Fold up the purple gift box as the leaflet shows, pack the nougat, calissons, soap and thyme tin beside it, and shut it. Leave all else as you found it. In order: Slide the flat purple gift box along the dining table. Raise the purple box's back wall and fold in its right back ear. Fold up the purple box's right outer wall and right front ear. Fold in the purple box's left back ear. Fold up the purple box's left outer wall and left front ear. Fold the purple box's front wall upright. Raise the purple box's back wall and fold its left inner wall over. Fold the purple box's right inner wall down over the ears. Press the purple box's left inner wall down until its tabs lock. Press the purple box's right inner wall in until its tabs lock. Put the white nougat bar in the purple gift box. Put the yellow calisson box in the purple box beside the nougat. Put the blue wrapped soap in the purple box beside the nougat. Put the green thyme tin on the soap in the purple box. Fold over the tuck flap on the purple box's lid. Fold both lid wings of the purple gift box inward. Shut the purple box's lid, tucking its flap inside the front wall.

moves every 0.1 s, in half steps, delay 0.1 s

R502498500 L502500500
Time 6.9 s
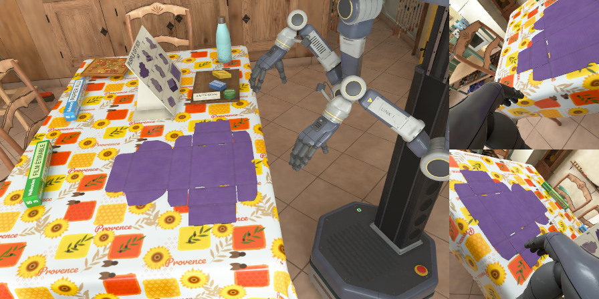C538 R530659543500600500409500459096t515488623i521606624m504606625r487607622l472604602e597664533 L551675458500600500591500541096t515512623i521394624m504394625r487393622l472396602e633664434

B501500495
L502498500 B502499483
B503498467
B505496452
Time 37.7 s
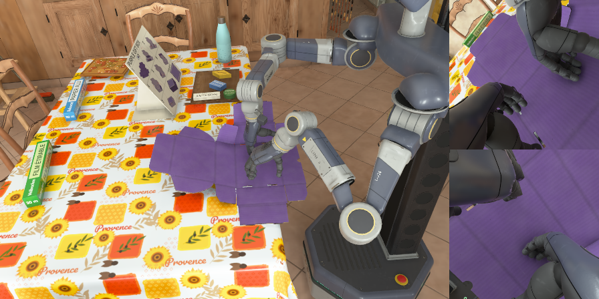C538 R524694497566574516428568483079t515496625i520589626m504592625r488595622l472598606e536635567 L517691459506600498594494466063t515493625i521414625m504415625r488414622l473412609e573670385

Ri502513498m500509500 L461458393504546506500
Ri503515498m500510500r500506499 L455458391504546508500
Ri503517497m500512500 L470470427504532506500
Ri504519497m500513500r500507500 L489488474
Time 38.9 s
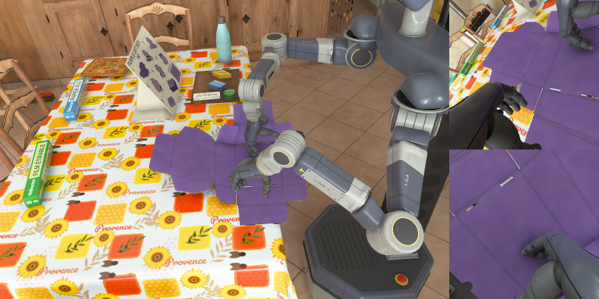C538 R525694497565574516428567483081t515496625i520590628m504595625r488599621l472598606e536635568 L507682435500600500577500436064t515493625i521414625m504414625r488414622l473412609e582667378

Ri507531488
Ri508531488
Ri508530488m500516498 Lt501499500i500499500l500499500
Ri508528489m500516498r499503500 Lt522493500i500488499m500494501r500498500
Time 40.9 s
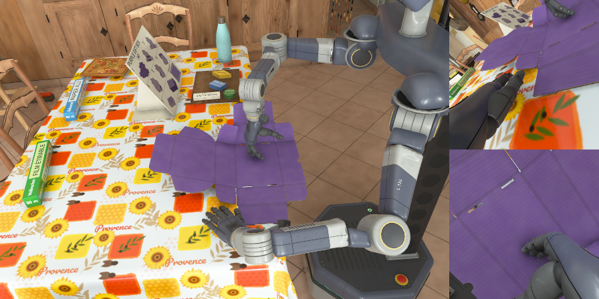C538 R524694496564575516427566482084t515496625i522593628m503597626r488599622l472598606e536635568 L487713414488596527541529414029t556396574i527357597m504347602r483355598l460376584e576675387

Ri500523491 L477524551506514504500
Ri499523491 L493506560
Ri499524490 L501496546500502502500
Ri499525489m502520497 L503488528502506502500i500500501
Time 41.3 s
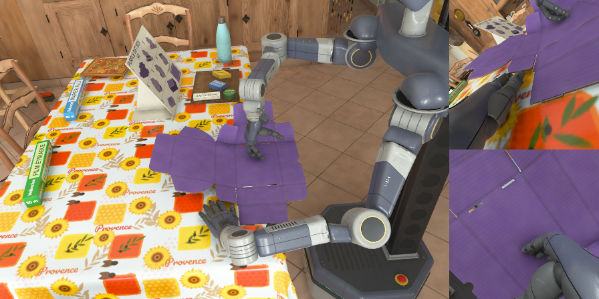C538 R525693496564575516427566482085t515496625i521594628m505599625r488598622l472598606e536635568 L485716425488595530534533412029t556396574i526357597m504347602r483355598l460377585e572677391

Ri500524489 L510476516504508500500
Ri500521490m501519498 L516466512506510500500i501500500e504492490
Ri500519491m501519498 L524466517506510502500i501501500
Rm501519498 L527470527506508502500
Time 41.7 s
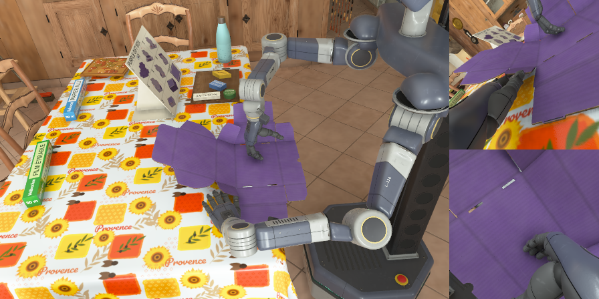C538 R524694496564575516427566482086t515496625i521597623m505597624r488598622l472598606e536635568 L488709428489593535528536411029t556396574i526358599m504347602r483355598l460377585e573677390

Ri500516495m500520498 L527476537504510502500i501498498
Ri500517496 L521482537502510500500i502497497
Ri500516497m500520499 L509492522502506500500i502498498
L502498508i501499499m501500500
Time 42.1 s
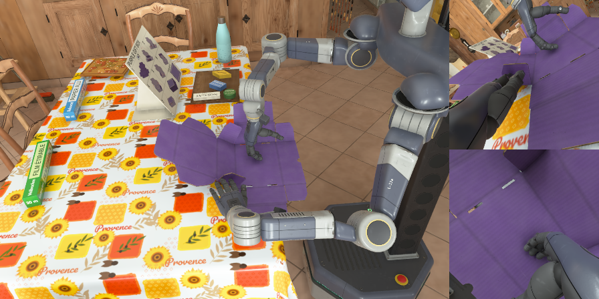C538 R524694496564575516427566482086t515496625i521597623m505597625r488598622l472598606e536635567 L492705435490592537523539411029t556396574i527356596m503348603r483355598l460377585e575679390

Ri500516497m499520499 Lm502500500
Li499500500
Ri501516497 L500504492498500500500m503499500
L503512460496496500500
L514518430496492500500m503499499e524498481
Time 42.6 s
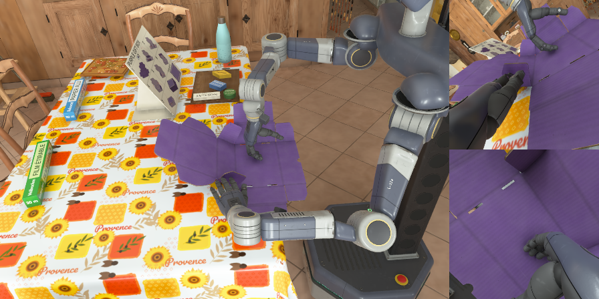C538 R524694496564576516427566481086t515496625i520597625m504597626r488598622l472598606e536635568 L493706433490592537523538411030t556396574i526356597m504347603r483355598l460377585e576679390

L544516423500492500500i501500500m500499499e551508475
Rm499520497 L576510430502494500500
L599506444504496500500m499500500
Ri502517496 L611504461
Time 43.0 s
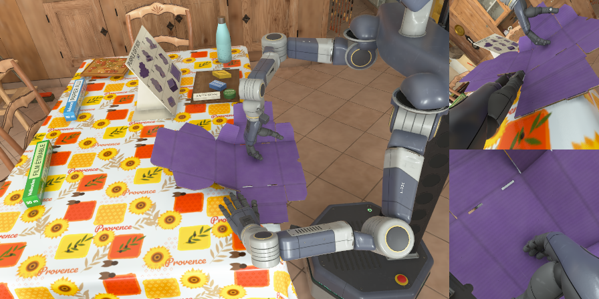C538 R524693496564576515427565481086t515496625i520597625m504597626r488598622l472598606e536635568 L505709417488592537528539412030t555396574i527356597m505346601r483355598l460377585e592684386

Rm499520496 L617506479504504500500e598538514
L620508493506506500500e593536526
Ri503518494m498519496 L624512501506510500500e587538540
L618518505508514500500e575534548
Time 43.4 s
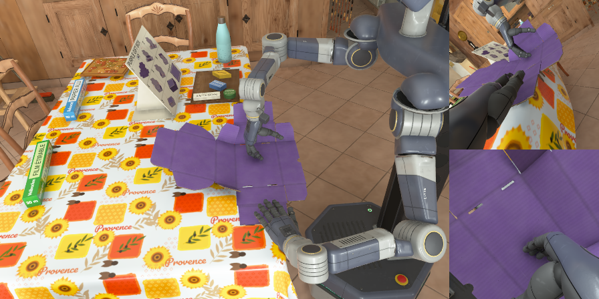C538 R524693496564576515427565481086t515496625i520596627m504599625r488598622l472598606e536635568 L531710412487591540526542413030t555396574i527356597m505346602r483355598l460377585e613692392

R510530508 L598526508508514500500e557528547
Rm498517497 L574536510508512498500
L550556513508510498500
Ri503518494m498516498 L526570519506508498500
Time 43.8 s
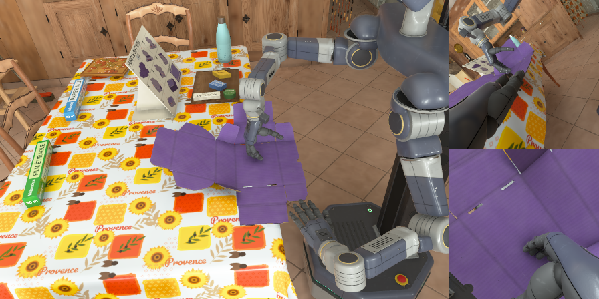C538 R524693496563576515426565481087t515496625i520596626m504599625r488598622l472598606e536635568 L551717414489588547517548414030t555396574i527356597m505346602r483355598l460377585e622698403

Ri504518494 L493562526
L467544535
L455518541
Ri504519494m498515499 L459494539e482498492
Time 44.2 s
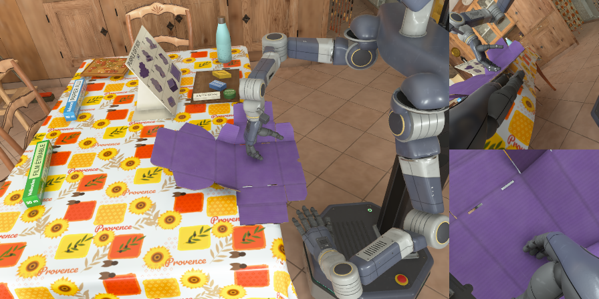C538 R524694496563576515426565481086t515496625i521596625m504599625r488598622l472598606e536635568 L549728420492587549515550415030t555396574i527356597m505346602r483355598l460377585e619700406

L471470525
L486452516498498500500
L496440514494494500500
Ri504520494m497515499 L504432520490490500500m499501500
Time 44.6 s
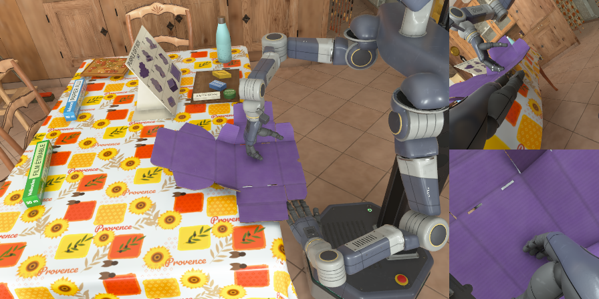C538 R524694496563576516427565482086t515496625i521596625m504598625r488598622l472598606e536635568 L544721425492588547516548414030t555396574i527356597m505347603r483356599l460377585e618700405

L505428536484492498500m499501500r499498498
L503432554482494496500m499499498e500498494
Rm497514500 L500452568482496496500e494498494
L500474574482500496500r499496495
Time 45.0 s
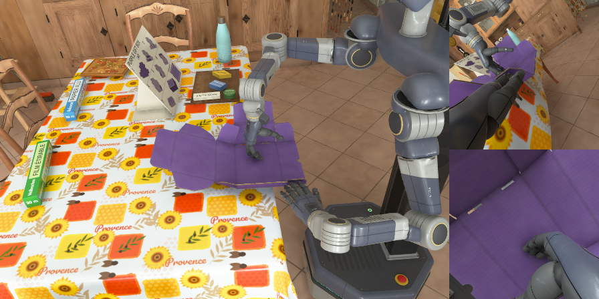C538 R524694496563576516426565482086t515496625i521596625m504598625r488598622l472598606e536635568 L545708431491592537522538410028t555396574i527356597m504350605r483358601l460377585e619700405

Ri504521494 L500496574480502494500r499496494
Ri505521493 L500510562480502494500m500498498r499497496
Rm497513500 L499510534488500498500r499498497
Ri505522491m497513499 Lm501498498
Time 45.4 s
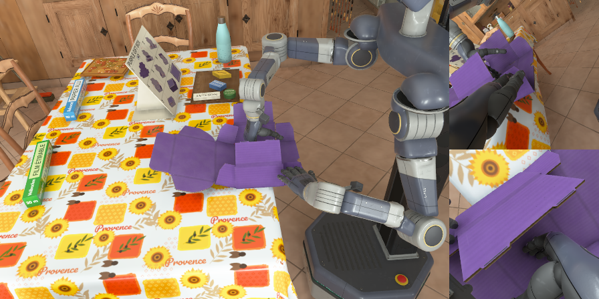C538 R524693496563576516426565481086t515496625i521595627m504599625r488598622l472598606e536635568 L545706446494597522524523406029t555396574i527356597m504347602r481354596l460377585e616701405

Ri505525489 L498502504m501498498
Ri505526489 Lm501498498
Rm496512500
Ri505523490m496511500 L498504502498502498500r501500500
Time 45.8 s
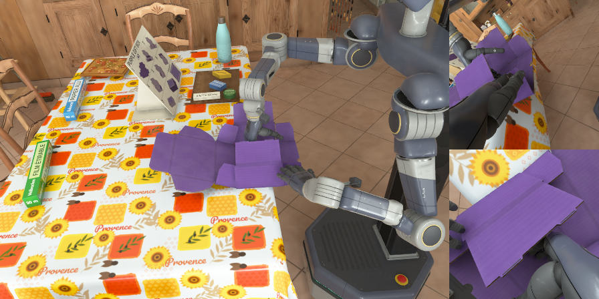C538 R524693496563576516426565481086t515496625i521595627m504599625r488598622l472598606e536635568 L545705446494597522524523406030t555396574i527356597m504345600r481354595l460377585e616701406

Ri505521490 Lm500500501
Ri505519491m496510500 Lm500501501
Ri505515492 Lr501500501e500496490
Lm500501501e505480466
